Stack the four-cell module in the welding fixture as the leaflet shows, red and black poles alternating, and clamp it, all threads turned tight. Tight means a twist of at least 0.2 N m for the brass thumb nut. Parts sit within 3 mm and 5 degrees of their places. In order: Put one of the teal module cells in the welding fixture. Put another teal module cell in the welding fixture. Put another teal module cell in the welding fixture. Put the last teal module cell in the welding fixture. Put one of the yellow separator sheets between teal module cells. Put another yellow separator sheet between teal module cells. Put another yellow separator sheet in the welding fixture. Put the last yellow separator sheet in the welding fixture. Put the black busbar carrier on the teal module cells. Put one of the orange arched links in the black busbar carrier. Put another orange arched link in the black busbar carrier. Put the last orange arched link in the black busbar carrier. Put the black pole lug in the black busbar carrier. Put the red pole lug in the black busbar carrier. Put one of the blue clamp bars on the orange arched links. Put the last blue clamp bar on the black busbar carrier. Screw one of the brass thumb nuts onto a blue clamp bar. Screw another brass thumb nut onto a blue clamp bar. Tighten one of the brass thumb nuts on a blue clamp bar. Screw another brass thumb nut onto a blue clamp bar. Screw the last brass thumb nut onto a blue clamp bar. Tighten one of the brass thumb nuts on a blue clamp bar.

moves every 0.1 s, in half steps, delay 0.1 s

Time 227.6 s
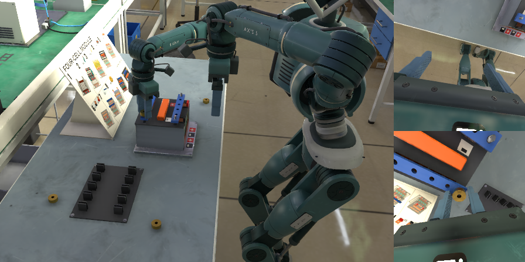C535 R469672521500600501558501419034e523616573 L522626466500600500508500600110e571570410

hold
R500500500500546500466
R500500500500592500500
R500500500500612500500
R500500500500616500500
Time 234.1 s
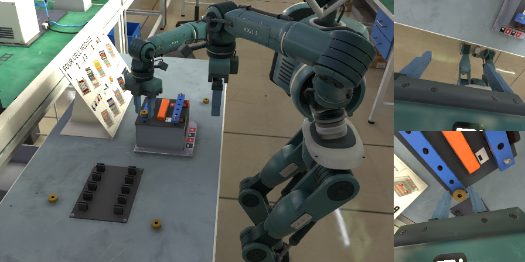C535 R469670521500600501588500452037e523616573 L522626466500600500508500600110e571570410

R531452550500454500500
R543470573499436502500
R551486582500424500500
R556496586500418500500
R556500586500418500500
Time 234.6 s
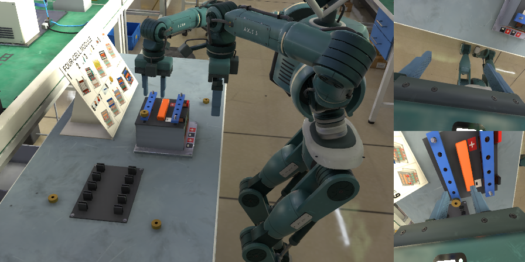C535 R478660535499600500600501495044e524611594 L522626466500600500508500600110e571570410

R556502589501418498500
R556502589501418498500
R558502587501418498500
R558502587500418500500
R556500589500418500500
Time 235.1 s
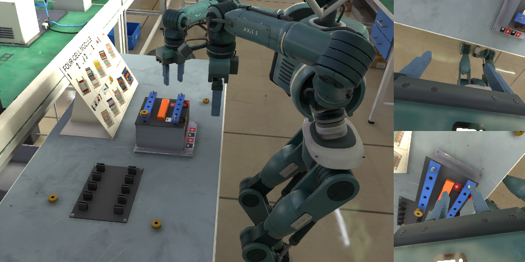C535 R491660555499600500582501558044e533612620 L522626466500600500508500600110e571570410

R556500589501418498500
R556502589503418500500
R556504586503418500500
R556512586501418498500
R556524586501420498500
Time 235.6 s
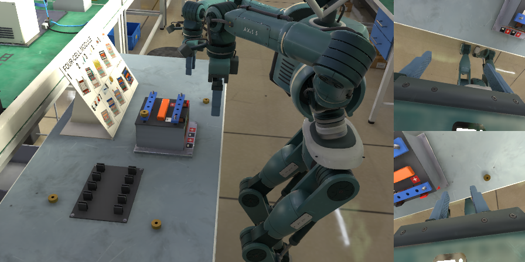C535 R507661580499600500514500599044e550615642 L522626466500600500508500600110e571570410

R550552581501424498500
R545580574501430498500
R535600555501448498500
R523606535500468500500
R512596517500482500500
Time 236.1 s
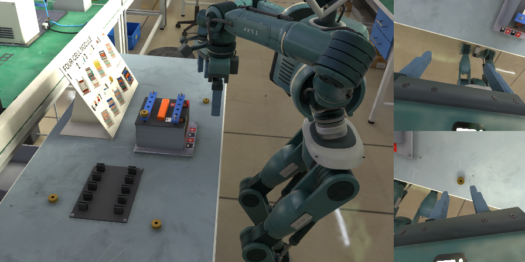C535 R519673599500600500455500589044e571621654 L522626466500600500508500600110e571570410

R505580509
R500558503502498501500
R500540500
R500520500
hold
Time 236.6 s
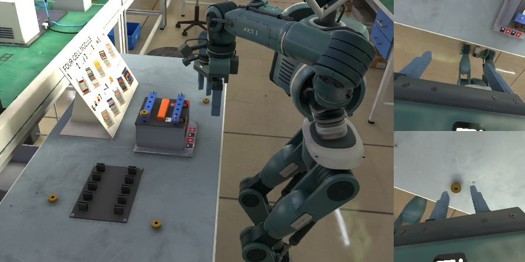C535 R522695602500600500445500583044e573626654 L522626466500600500508500600110e571570410

hold
hold
R504510495500488500500
R508522494500478500500
R511532493500478500500e494500498
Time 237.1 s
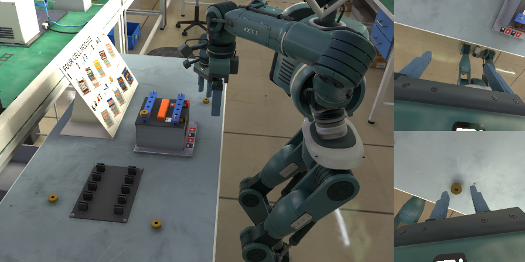C535 R522698602500600500440500580044e573627654 L522626466500600500508500600110e571570410

R508534494500484500500e496502499
R503530497500490500500
R501524498500496500460
R502514501500500500460
R500504500500500500460
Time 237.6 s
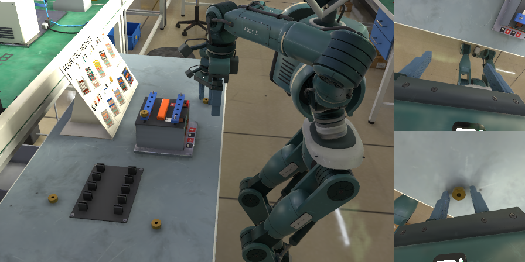C535 R524705601500600500432500574038e572628654 L522626466500600500508500600110e571570410

R500500500500500500466
hold
hold
R498496499
R495476496500496500500
R488450490500488500500
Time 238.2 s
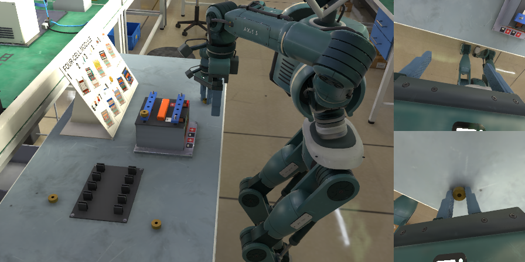C535 R523705601500600500432500574025e572628654 L522626466500600500508500600110e571570410

R468432473500468500500
R448424454498448499500
R434424442500432497500
R423426436500424500500
R421428432500420500500
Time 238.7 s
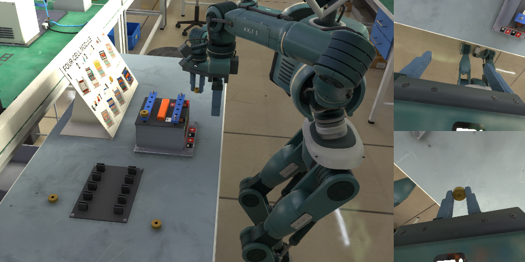C535 R511686591501600500408501539025e561625649 L522626466500600500508500600110e571570410

R423428433500420500500
R423428433500420500500
R422430435500420500500e428462427
R422434435500422500500
R425440437500424503500
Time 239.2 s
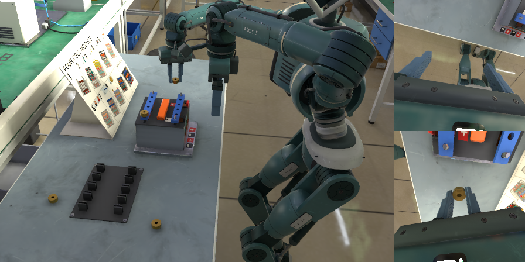C535 R490668573502600500405502468025e540618631 L522626466500600499508501600110e571570410

R431456439499428502500
R438474446499436502500
R451504459500450500500
R463524472500462503500
R479536485500478503500
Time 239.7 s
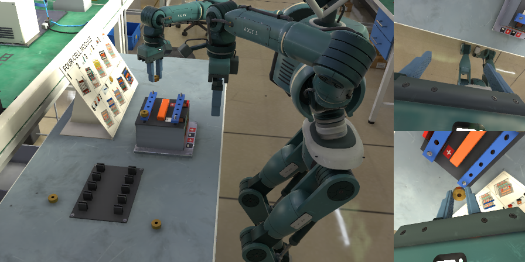C535 R474661559502600501437502422025e528613611 L522626466500600500508501600110e571570410

R491532492
R498520499500498500500
hold
hold
hold
hold
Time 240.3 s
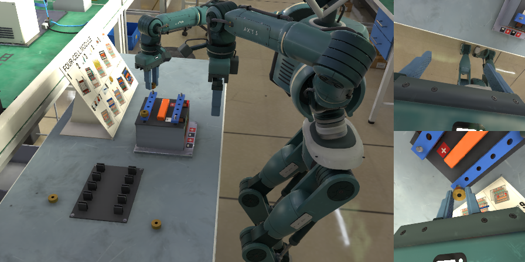C535 R472666558501600501443501418025e527616608 L522626466500600500508500600110e571570410

R502502501498502499500
R504506501
R503506500497502500500
R501504498
R500506500500500500500
R500510500
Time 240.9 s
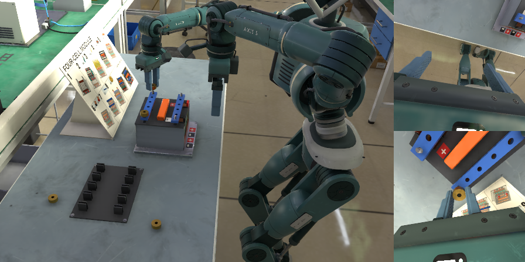C535 R473668558501600499441500419025e527616609 L522626466500600500508500600110e571570410

R500512500
R500512500
R500512500
R500510500
hold
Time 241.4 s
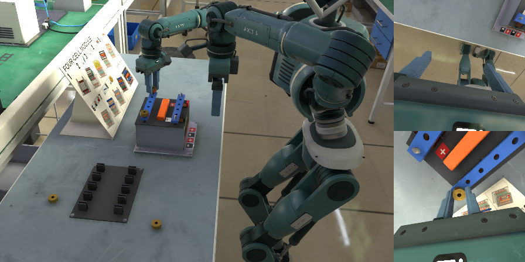C535 R473671558501600500442500419024e527618609 L522626466500600500508500600110e571570410

R500500500
hold
hold
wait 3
R499500502500548500500
R499500502501594498500
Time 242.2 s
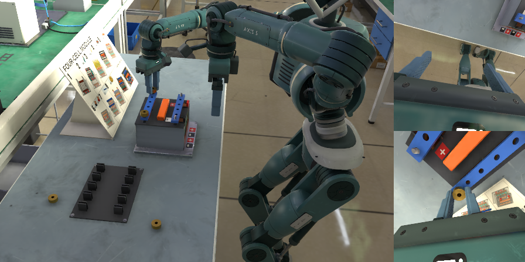C535 R473671558501600500439500421024e527618609 L522626466500600500508500600110e571570410

R499500502501614498500
R499500502501614498500
R499500502501616498500
R499500502501616498500
R499500502501616498500
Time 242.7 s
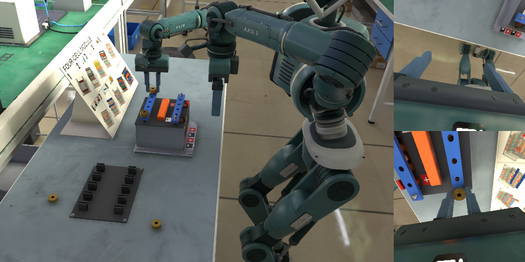C535 R473671558500600500401500511024e527618609 L522626466500600500508500600110e571570410

R499500502501616498500
R499500502501616498500
R499500502501616498500
R499500502501616498500
R499500502501616498500
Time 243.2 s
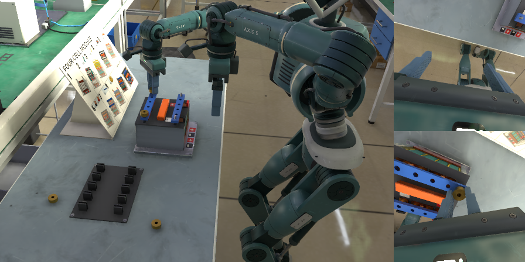C535 R473671558501600500460500592024e527619609 L522626466500600500508500600110e571570410

R499500502501616498500
R499500502501616498500
R499500502501616498500
R499500502501616498500
R499500502501616498500
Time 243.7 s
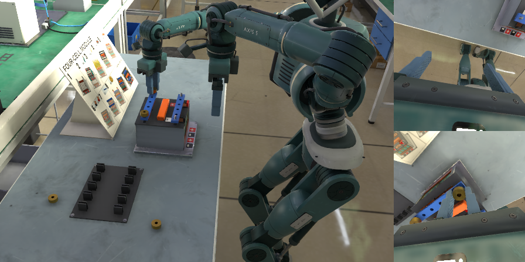C535 R473671557500600500559500580024e527619609 L522626466500600500508500600110e571570410

R499500502503616497500
R500500503501618496500
R500500503500616497500
R500500503500614497500
R500500503500600497510
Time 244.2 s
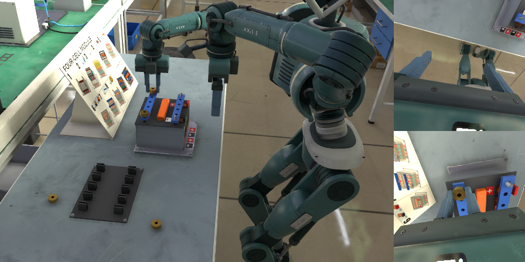C535 R473671557500600499599500489024e527620609 L522626466500600500508500600110e571570410

R500500503500522497500
R500500503501438498500
R500500500500394500500
R501500498500388500500
R500500500499386502500
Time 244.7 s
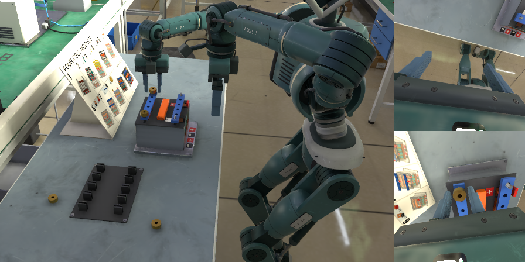C535 R473671558501600500599499511034e527620609 L522626466500600500508500600110e571570410

R500500500499384502500
R502500501500384500500
R500500500500386500500
R500500500499386502500
R500500500499386502500
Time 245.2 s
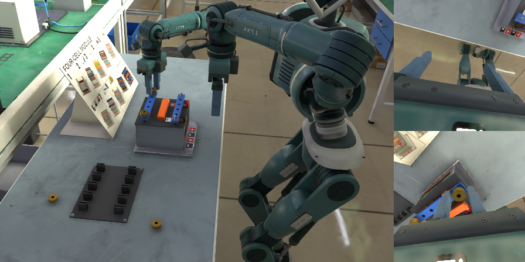C535 R473671558501600500541500591034e527620609 L522626466500600500508500600110e571570410

R500500503499386502500
R500500500500386500500
R500500500500386500500
R498500499499386502500
R499500502499386502500
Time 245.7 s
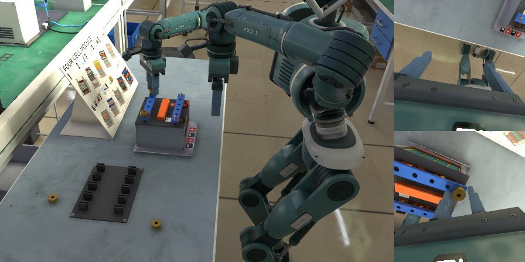C535 R473671558501600500442500581034e527619609 L522626466500600500508500600110e571570410

R499500502499386502500
R500498500499386502500
R498500499500386500500
R498500499500384500500
R498500499500386500500
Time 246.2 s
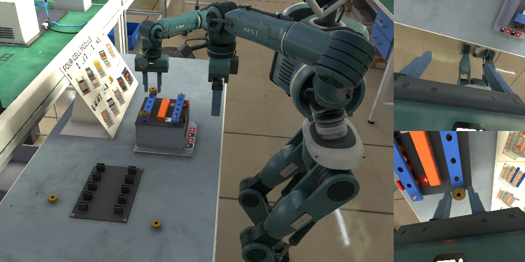C535 R473671558501600500400501491034e527619609 L522626466500600500508500600110e571570410

R500500500497386500500
R500500500497386500500
R500500500499386502500
R501500498499386502500
R501500498500386500500
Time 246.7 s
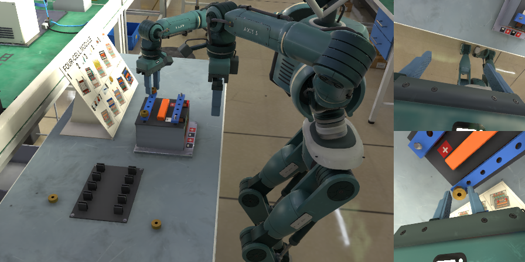C535 R473671558501600500457500410034e527619609 L522626466500600500508500600110e571570410

R500500500500386500500
R500500500499386502500
R500500500499394502500
R501500498500432500500
R501500498500474500500
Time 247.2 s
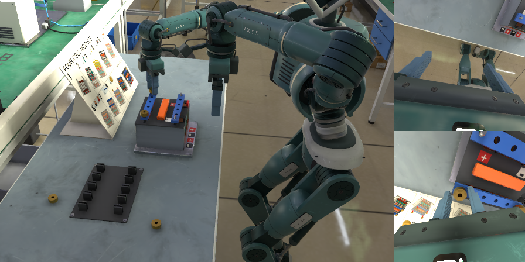C535 R473671558501600500551499414034e527618609 L522626466500600500508500600110e571570410

R500500500500496500500
hold
hold
R500500500500546500466
R500500500501592498500
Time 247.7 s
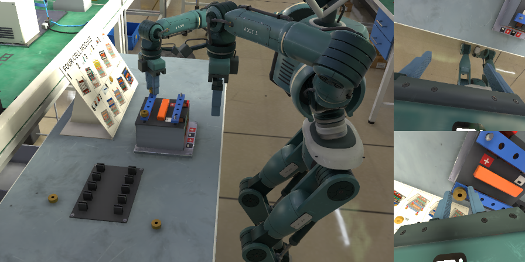C535 R473671558501600500556499417034e527618609 L522626466500600500508500600110e571570410

R500500500501614498500
R499500502501614498500
R499502502500614500500
R499502502500616500500
R499502502501616498500
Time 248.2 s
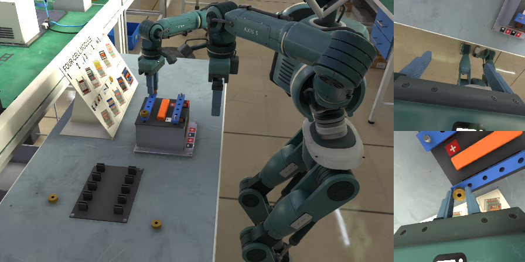C535 R473671558501600499456500410024e527619609 L522626466500600500508500600110e571570410

R499502502501614498500
R499502502501612498500
R499500502501614498500
R500500503503616497500
R500500503503616497500e500492500
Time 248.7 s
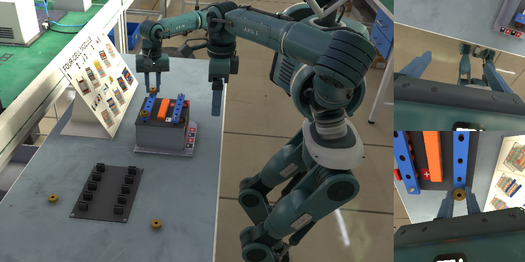C535 R473671558500600499400500493024e527619609 L522626466500600500508500600110e571570410

R500500503501614498500
R500500503501614498500
R500500503503614497500
R500500503501614496500
R499500502500616497500
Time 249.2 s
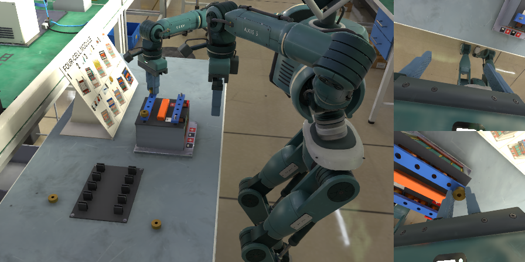C535 R473671558501600500443500582024e527618609 L522626466500600500508500600110e571571410

R499502502501616498500
R500502503501614498500
R500502503501614498500
R500500503501614498500
R499500502503614497500
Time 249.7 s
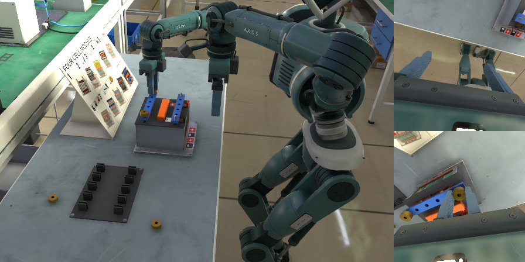C535 R473671558500600499543500590024e527619609 L522626466500600500508500600110e571571410

R499500502501614496500
R499500502501616498500
R499502502501616498500
R499502502501614498500
R499502502503614497500
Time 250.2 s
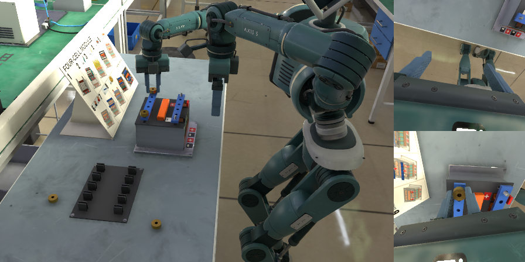C535 R473671557500600499600500509024e527619609 L522626466500600500508500600110e571571410

R499502502501600496510
R500500503500522497500
R502500501500438500500
R501500498500394500500
R501500498500386500500
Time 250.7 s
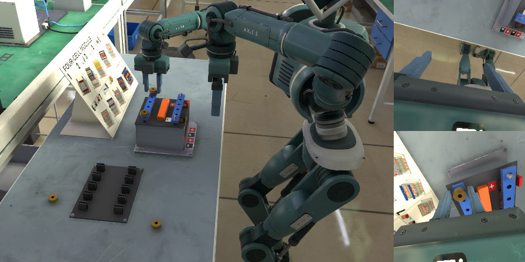C535 R473671558501600500599499490034e527620609 L522626466500600500508500600110e571571410

R500500500499386502500
R502500501499386502500
R502500501499386502500
R500500500499386502500
R500500500499386502500
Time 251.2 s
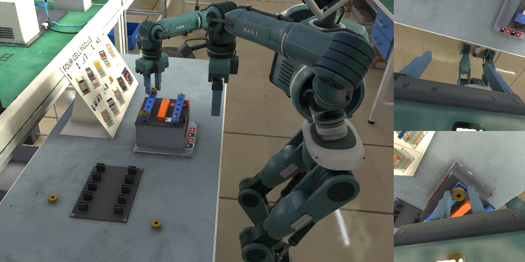C535 R473671558501600500559500581034e527619609 L522626466500600500508500600110e571571410

R500500500500386500500
R500500500500386500500
R499500502499386502500
R499500502499384502500
R499500502499386502500
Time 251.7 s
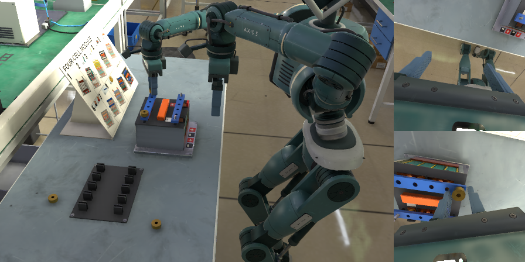C535 R473671558501600500470500595034e527619609 L522626466500600500508500600110e571571410

R498500499499386502500
R500500500499386502500
R500500500500386500500
R500500500500386500500
R498500499499386502500
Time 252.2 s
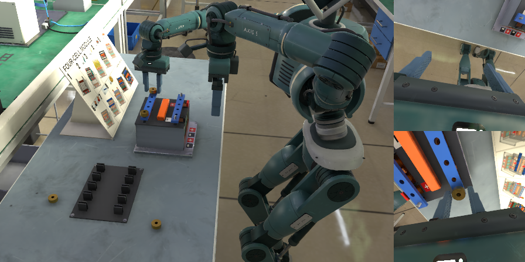C535 R473671558501600500403501523034e527619609 L522626466500600500508500600110e571571410

R498500499499386502500
R500500500499384502500
R500500500500384500500
R500500500500386500500
R500500497500386500500
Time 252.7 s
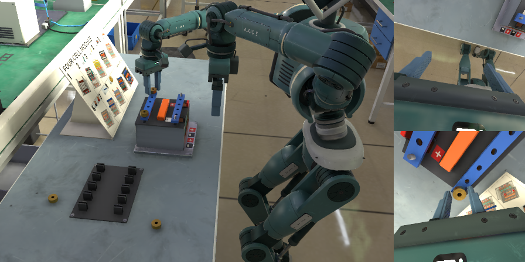C535 R473671558501600500440500420034e527619609 L522626466500600500508500600110e571571410

R501500498499386502500
R500500500499388502500
R500500500500386500500
R500500500500394500500
R500500500500432500500
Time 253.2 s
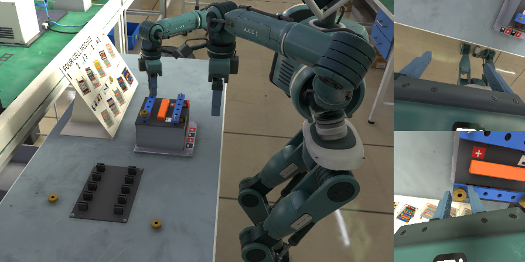C535 R473671558501600500538500408034e527619609 L522626466500600500508500600110e571571410

hold
R500500500500496500500
hold
R500500500500508500466
R500500500500546500500
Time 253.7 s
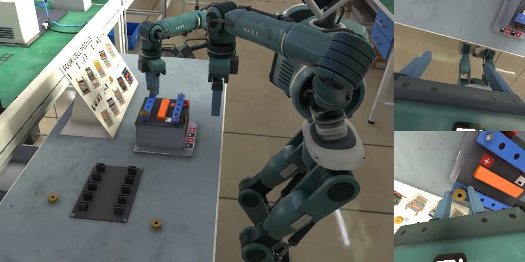C535 R473671558501600500556499417034e527619609 L522626466500600500508500600110e571571410

R500500500500588500500
R499500502501612498500
R499500502501614498500
R499500502501614498500
R499500502500614500500
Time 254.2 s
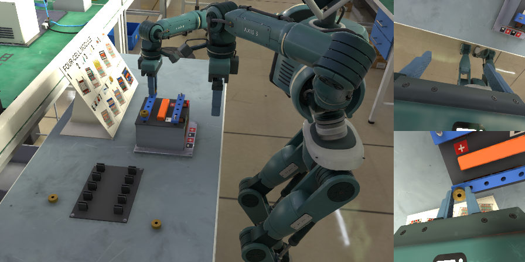C535 R473671558501600500475500403024e527619609 L522626466500600500508500600110e571571410

R499500502501614498500
R499500502501614498500
R499500502501616498500
R499500502501614498500
R500500503501614498500
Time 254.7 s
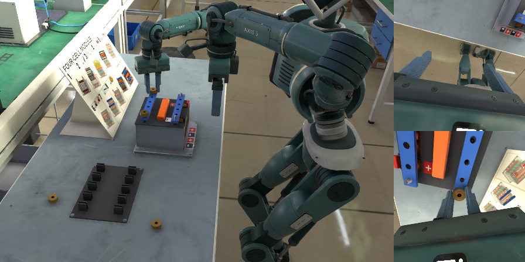C535 R473671558500600499404500472024e527619609 L522626466500600500508500600110e571571410

R500500503503616497500
R500500503503616497500
R500500503503614497500
R500500503501614498500
R500500503500614497500
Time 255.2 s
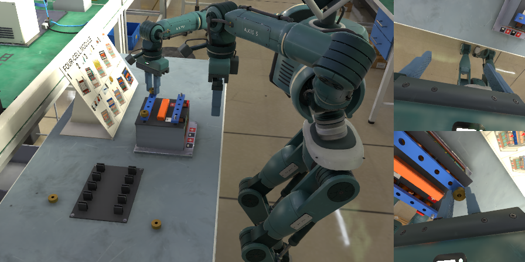C535 R473671558500600500421500561024e527620609 L522626466500600500508500600110e571571410

R500500503500616497500
R500500503500614497500
R500500503500614497500
R500500503501614496500
R500500503501616496500
